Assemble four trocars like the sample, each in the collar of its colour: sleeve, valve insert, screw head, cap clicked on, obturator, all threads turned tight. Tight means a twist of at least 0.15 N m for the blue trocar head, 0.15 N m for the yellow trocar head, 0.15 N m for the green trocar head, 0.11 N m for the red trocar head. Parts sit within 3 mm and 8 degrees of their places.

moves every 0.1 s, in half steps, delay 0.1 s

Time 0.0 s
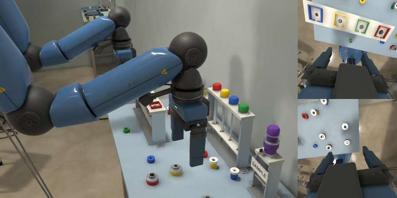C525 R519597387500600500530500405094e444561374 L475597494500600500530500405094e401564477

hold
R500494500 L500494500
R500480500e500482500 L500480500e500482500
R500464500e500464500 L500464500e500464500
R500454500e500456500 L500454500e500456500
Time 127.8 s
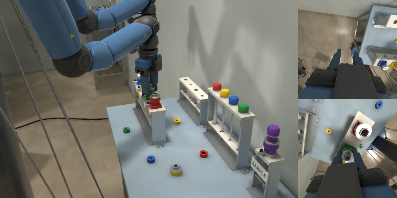C525 R498605492500600500423500436036e450552428 L498591584500600499518500402040e437547535

R500500500500618500500
R500500500500616500500
R500498500500608500500
R500498500500568500500
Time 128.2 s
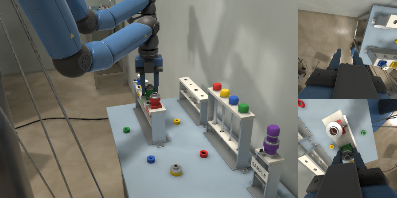C525 R498605492499600500402499519036e450552428 L498591584500600499518500402040e437547535

R500498500500524500500
hold
hold
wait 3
R498498501
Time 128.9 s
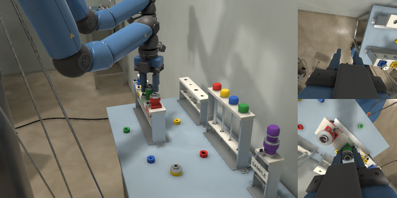C525 R498605492499600500407499538036e450552428 L498591584500600499518500402040e437547535

hold
hold
R500498500502502499510
R500498500502504499509
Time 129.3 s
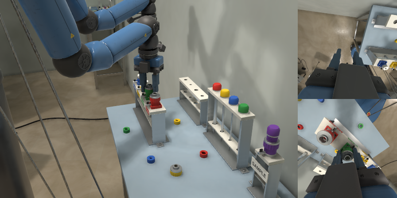C525 R498605492500600500408500538036e450552428 L498591584500600499518500402040e437547535

R500500500500502500500
R500500500500490500500
R499500498500450500500
R499500498500408500500
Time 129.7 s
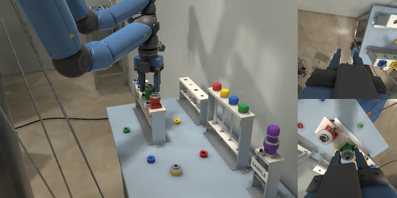C525 R498605492500600500403500523045e450552428 L498591584500600499518500402040e437547535

R500500500500390500500
R500500500500386500500
R500498500500386500500
R500498500499386498500
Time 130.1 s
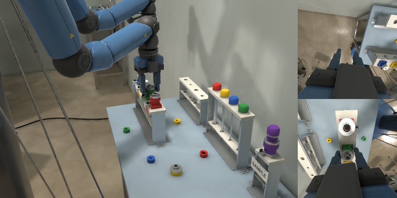C525 R498605492500600500418500442045e450552428 L498591584500600499518500402040e437547535

R500500500499386498500
R497500499500386500500
R499500498500386500500
R500500500500386500487
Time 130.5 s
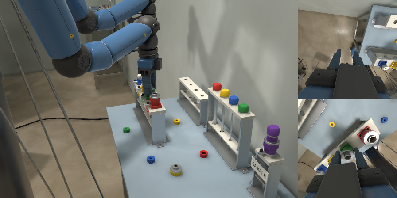C525 R498605492500600500491500400045e450552428 L498591584500600499518500402040e437547535

R500500500498386501500
R500498500498394501500
R500498500500434500500
R500498500500486500500
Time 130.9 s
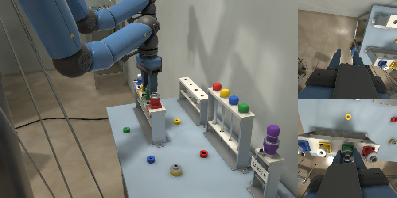C525 R498605492500600500559500419036e450552428 L498591584500600499518500402040e437547535

R499500498500544500494
R500500500500590500500
R500500500500610500500
R500500500500614500500
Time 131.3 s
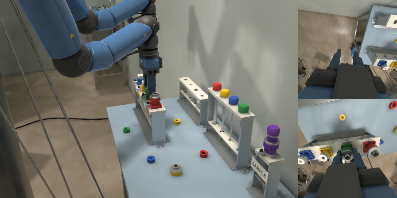C525 R498605492500600500507500400036e450551428 L498591584500600500518500402040e437547535

R500500500500614500500
R500500500500614500500
R500500500500614500500
R500500500500614500500
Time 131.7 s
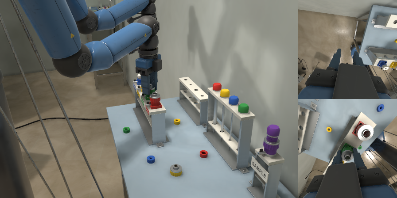C525 R498605492499600500428499430036e450552428 L498591584500600499518500402040e437547535

R500500500500614500500
R500500500500614500500
R500500500500616500500
R500500500500610500500
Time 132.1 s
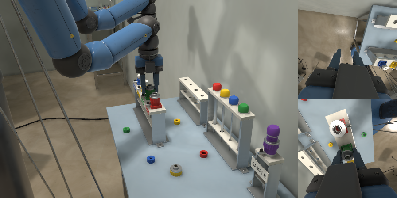C525 R498605492499600500400499508037e450552428 L498591584500600499518500402040e437547535

R499500498499570498500
hold
R499500498500506500500
hold
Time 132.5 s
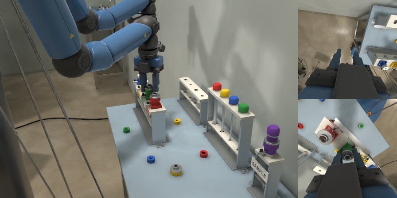C525 R498605492500600500407500537036e450552428 L498591584500600499518500402040e437547535

R499500498500504500515
hold
hold
hold
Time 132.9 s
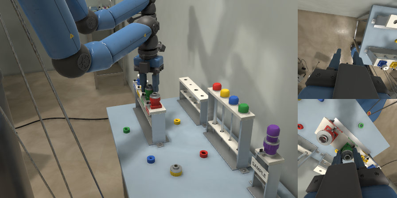C525 R498605492500600500408500538037e450552428 L498591584500600499518500402040e437547535

hold
R498498501
R498494501
R500478500
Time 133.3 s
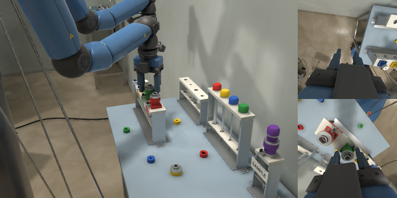C525 R497605492500600500408500538051e450552428 L498591584500600499518500402040e437547535

R502458499500494500500
R503436493500472500500
R504426484500448500500
R510440466502436496500
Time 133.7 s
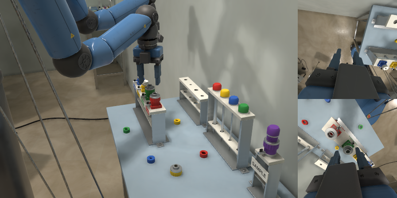C525 R498592490500600501402500518051e451551428 L498591584500600499518500402040e437547535

R516464449504432495500
R520496428500432500500
R523522414495434503500
R526540407494438501500
